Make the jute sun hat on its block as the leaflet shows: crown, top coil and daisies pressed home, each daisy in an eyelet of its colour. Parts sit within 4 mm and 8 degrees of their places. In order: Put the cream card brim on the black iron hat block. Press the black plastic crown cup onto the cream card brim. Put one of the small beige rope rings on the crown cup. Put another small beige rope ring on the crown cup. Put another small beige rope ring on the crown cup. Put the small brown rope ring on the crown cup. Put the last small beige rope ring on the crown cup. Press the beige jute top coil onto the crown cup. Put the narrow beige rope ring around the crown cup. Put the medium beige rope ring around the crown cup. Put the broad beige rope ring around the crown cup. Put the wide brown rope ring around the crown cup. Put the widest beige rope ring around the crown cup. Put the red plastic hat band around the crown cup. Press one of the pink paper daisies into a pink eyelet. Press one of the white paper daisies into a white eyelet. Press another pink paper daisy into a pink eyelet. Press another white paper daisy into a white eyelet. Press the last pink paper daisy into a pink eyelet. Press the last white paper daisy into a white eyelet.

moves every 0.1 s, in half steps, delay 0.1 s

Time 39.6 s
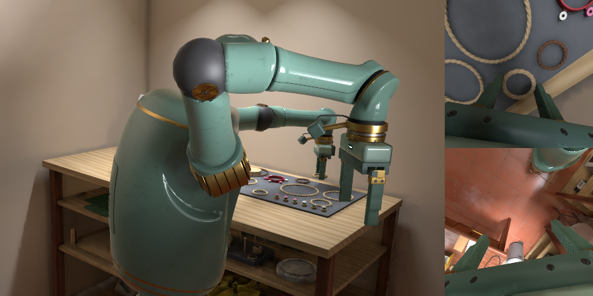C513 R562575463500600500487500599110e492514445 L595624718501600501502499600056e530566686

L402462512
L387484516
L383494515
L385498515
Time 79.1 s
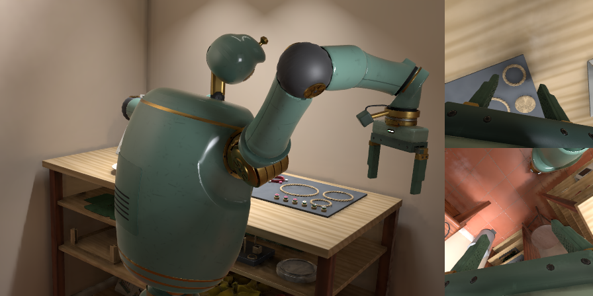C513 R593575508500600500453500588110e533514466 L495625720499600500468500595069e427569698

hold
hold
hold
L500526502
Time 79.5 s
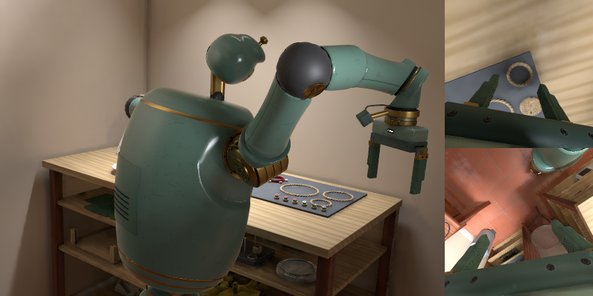C513 R593575508500600500453500588110e533514466 L496627720500600500468500595069e427569698

L500552502
L500554502
L498542502500500498500
L498522500
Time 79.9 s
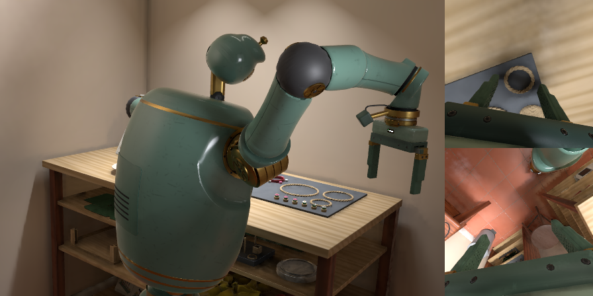C513 R593575508500600500453500588110e533514466 L496637720500600500468500595069e428569698

hold
hold
L500500500500500500460
L500500500500500500460
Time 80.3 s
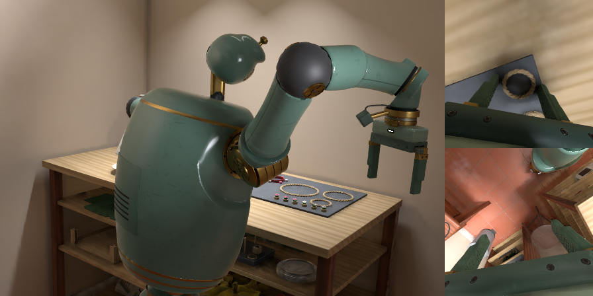C513 R593575508500600500453500588110e533514466 L496638720500600500468500595060e428569698

L500500500500500500460
L500500500500500500490
L498500500500500500490
L498500500500500500490
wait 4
L500478500
L498452500
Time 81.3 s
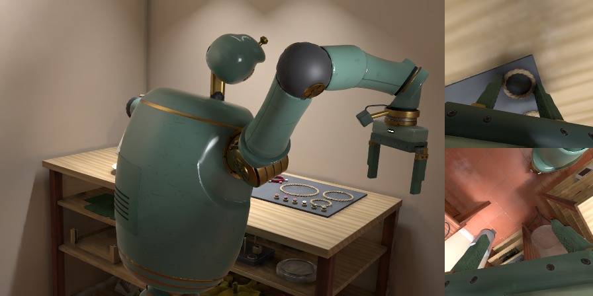C513 R593575508500600500453500588110e533514466 L496638720500600500468500595056e428569698

L485426503e482504488
L468412510e473508481
L439428521e460512474
L411456528e450514462
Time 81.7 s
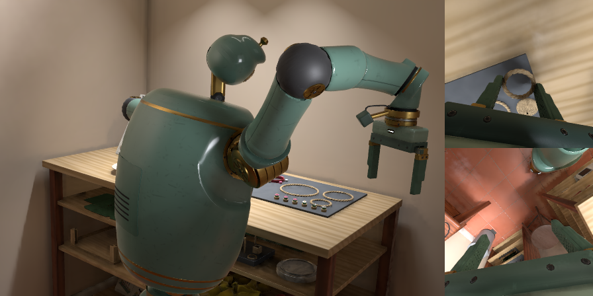C513 R593575508500600500453500588110e533514466 L491622722501600501468500595056e422571694

L397482532e443518455
L393494531e448518454
L392498533e452518452
L390500533e459518456
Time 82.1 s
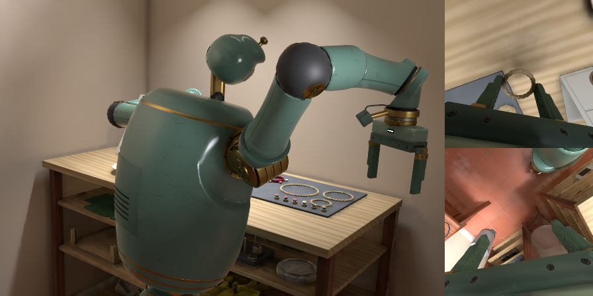C513 R593575508500600500453500588110e533514466 L469618729501600500468500595056e410575684

L390500535e470518464
L390500535e474514467
L390500533e481518472
L390500533e486520479
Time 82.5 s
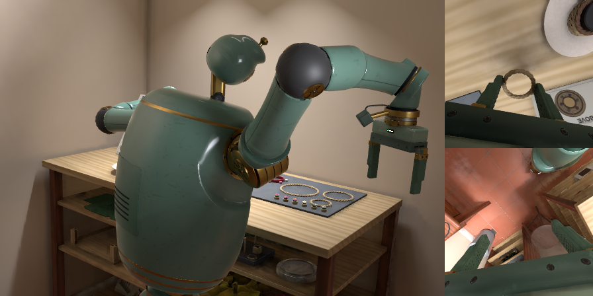C513 R593574508500600500453500588110e533514466 L446618736501600500468501595056e404578677

L392500535
L390500535
L395508531e504516501
L407514528e508522501
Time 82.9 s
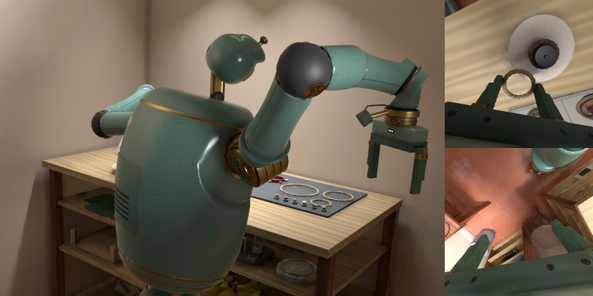C513 R593575508500600500453500588110e533514466 L423619743501600499468501595056e404581675

L444516516
L479512506
L496508501
hold
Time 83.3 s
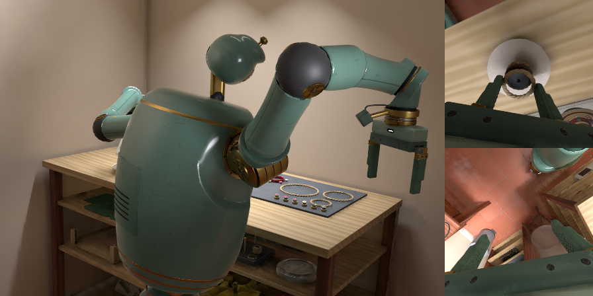C513 R593575508500600500453500588110e533514466 L413622746500600500468500595056e405584676

hold
hold
L500506498
L500514498
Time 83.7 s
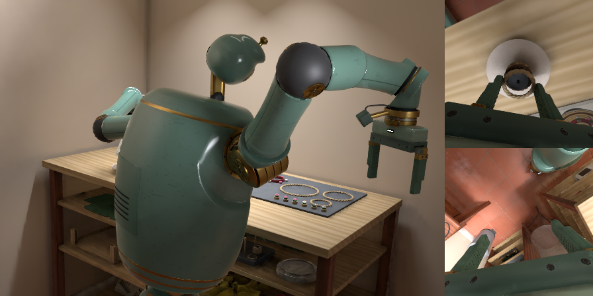C513 R593575508500600500453500588110e533514466 L413623746500600500468500595056e404584675

L500520500
L500522500
L500514500
hold
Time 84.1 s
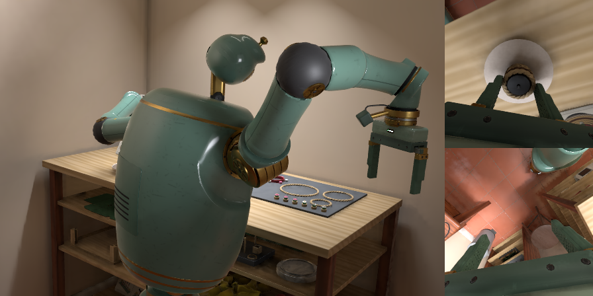C513 R593575508500600500453500588110e533514466 L413627746500600500468500595056e405586675

hold
L500500500500500500514
L500500500500500500513
hold
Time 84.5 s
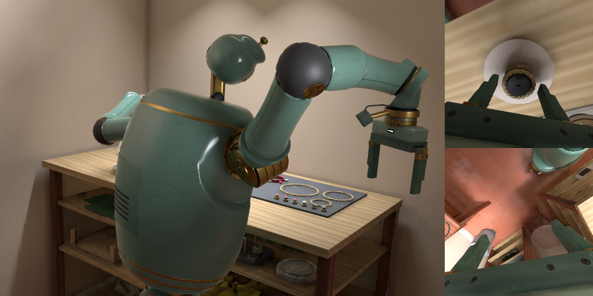C513 R593575508500600500453500588110e533514466 L413627746500600500468500595069e405586675

hold
L500490500
L500474500
L521462498500502500500e499484506
L556458494500504500500e502480511
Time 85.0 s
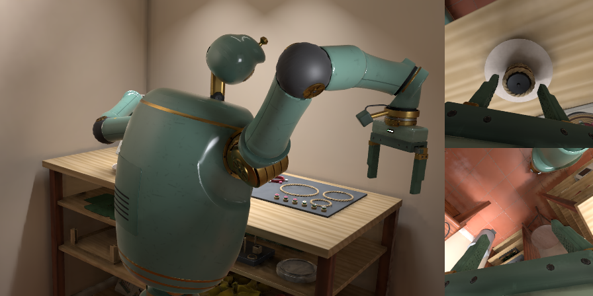C513 R593575508500600500453500588110e533514466 L413623746500600500468500595069e404584676

L585466493500506500503e504476513
L601482492500508500500e509478518
L608496489498510500500e516484523
L610500490498510498500e523486531
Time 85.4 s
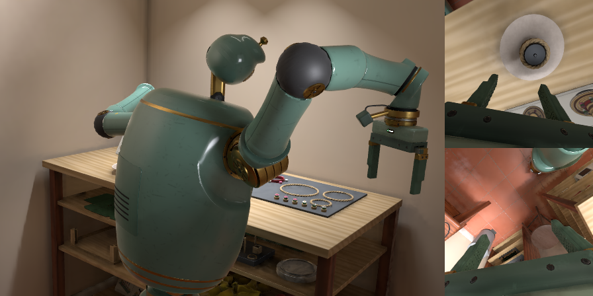C513 R593575508500600500453500588110e533514466 L432617744500600501473499596072e406579679

L609500492498508498500e528482536
L609500492500508500500e534484537
L610500490500508500500e537482539
L610500490498508498500e543480541
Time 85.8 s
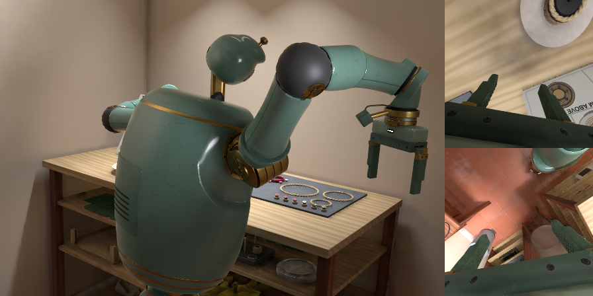C513 R593575508500600500453500588110e533514466 L456617742499600500479499598072e413576687

L609500492498508498500e549480542
L609500492500508498500
L609500492500508498500
L609500492500510498500
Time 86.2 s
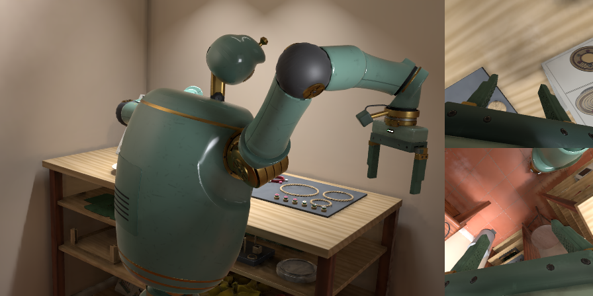C513 R593575508500600500453500588110e533514466 L480617741500600500485500599072e425570697

L607506491500510498500
L607514491500510500500
L595528493500508500500
L572548495500504498500
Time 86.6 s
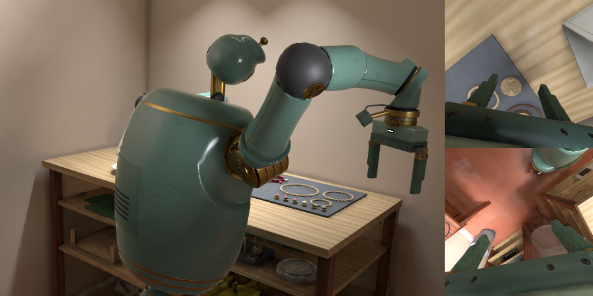C513 R593575508500600500453500588110e533514466 L503620739499600499492500600072e442566704

L541546497
L516524499
hold
hold
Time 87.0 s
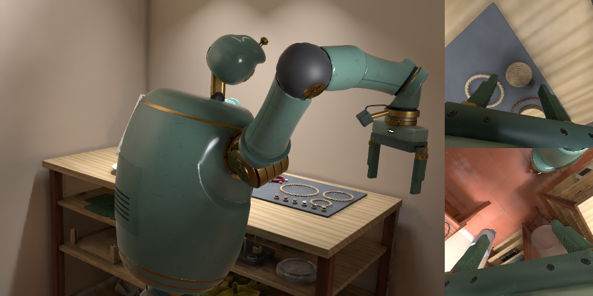C513 R593575508500600500453500588110e533514466 L511627738500600499493500600072e446566706

hold
L498526500
L498550500
L498554500e504504501
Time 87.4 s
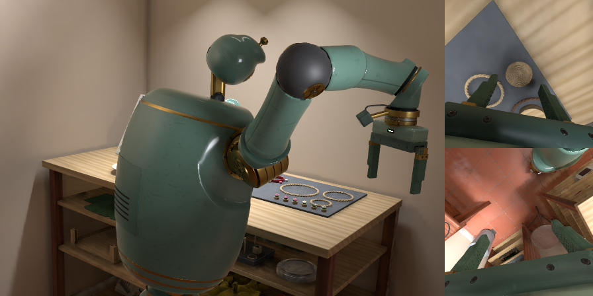C513 R593575508500600500453500588110e533514466 L511631738500600500493500600072e447567706

L500542500e506500501
L500522500
hold
hold
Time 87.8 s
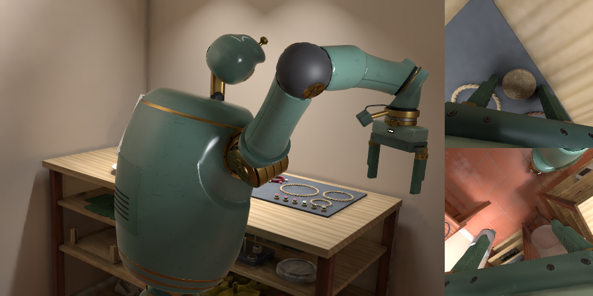C513 R593575508500600500453500588110e533514466 L511638738500600500493500600072e448567706

L498498498500502500460
L500498498500502500460
L500498500500500500460
L500498500500500500490
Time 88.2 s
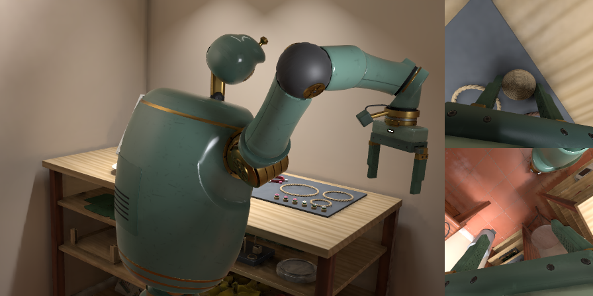C513 R593575508500600500453500588110e533514466 L511638738500600500494500600057e448567706

L498498500500500500490
L500500500500500500490
L500500500
hold
hold
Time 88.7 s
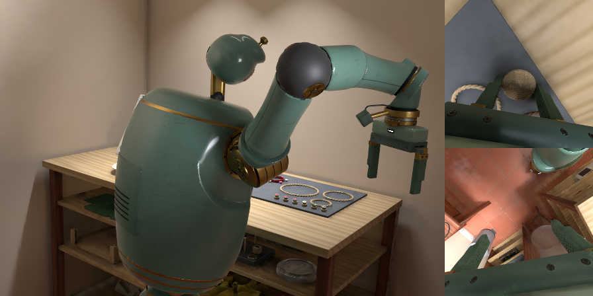C513 R593575508500600500453500588110e533514466 L511638738500600500494500600057e448567706

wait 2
L500478500
L498452500
L484426501
L467412502500500500500
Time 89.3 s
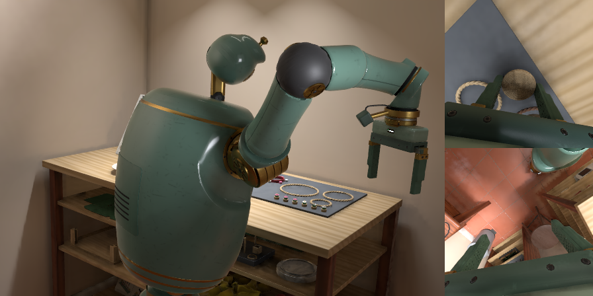C513 R593575508500600500453500588110e533514466 L510632738500600500494500600057e445566705

L436428504
L409454506
L393478509
L388494510
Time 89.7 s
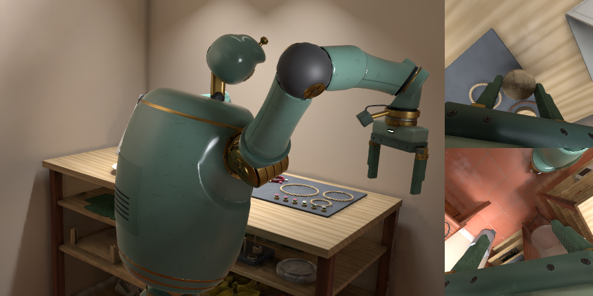C513 R593575508500600500453500588110e533514466 L495618739501600500494500600057e431568700

Re498500500 L387500508e430532459
L387500508
L387500508
L387500508
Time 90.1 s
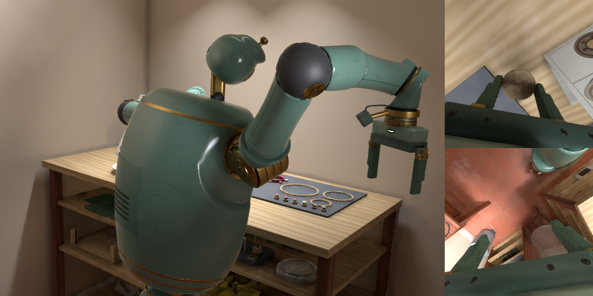C513 R593575508500600500453500588110e533514466 L471618741501600500494500600057e417574691

L387500508e457524457
L386500510e463524461
L386500510e468520464
L386500510e474522465
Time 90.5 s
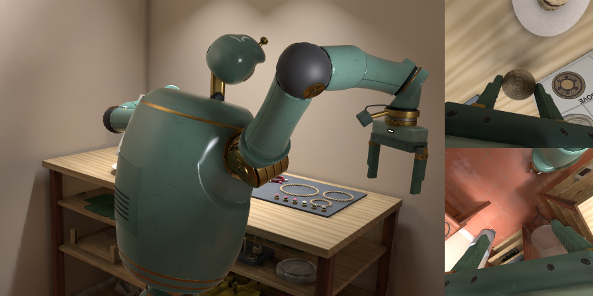C513 R593575508500600500453500588110e533514466 L447618743501600500494500600057e408579682

L389498508e479520470
L389500508e486514479
L393508509e491518482
L405514509
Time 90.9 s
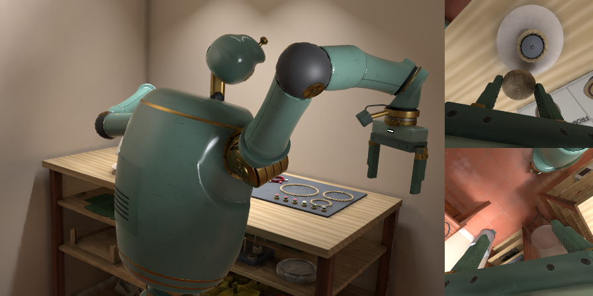C513 R593575508500600500453500588110e533514466 L423618745501600499494501600057e405583677

L440516505
L479514502
hold
hold
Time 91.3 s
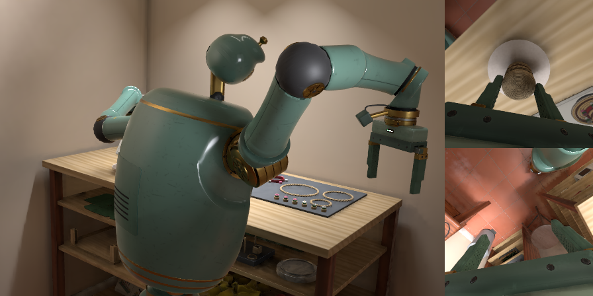C513 R593575508500600500453500588110e533514466 L413621746500600500494500600057e405585676

hold
L498504500
L498510500
L500514500
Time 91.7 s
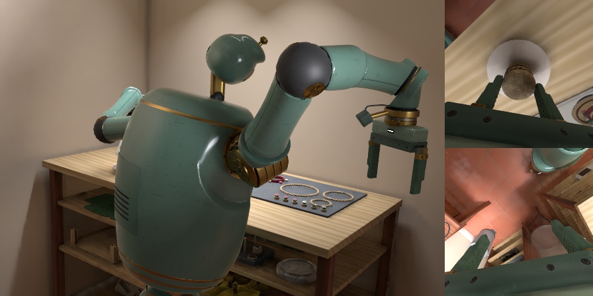C513 R593575508500600500453500588110e533514466 L413623746500600500494500600057e405585676

L500514498
L500512498
L498512500
hold
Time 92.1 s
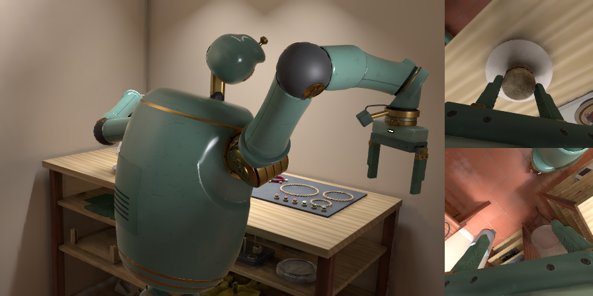C513 R593575508500600500453500588110e533514466 L413625745500600500494500600057e405586676

hold
L498500500
L498492500
L500490500
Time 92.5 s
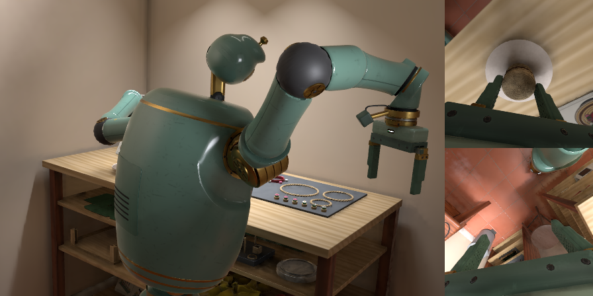C513 R593575508500600500453500588110e533514466 L413624745500600499494501600057e405586675

L500492500502500500500
hold
hold
L500504500
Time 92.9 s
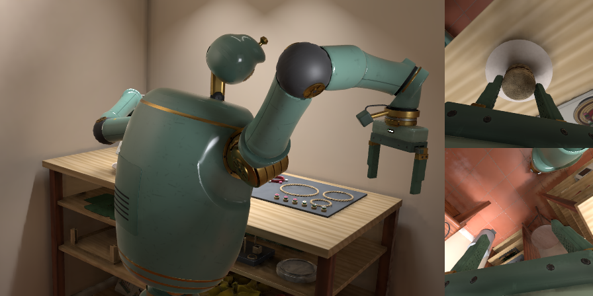C513 R593575508500600500453500588110e533514466 L413624745500600500494500600057e405586675

L500506500500500500515e504510501
L500504500
hold
hold
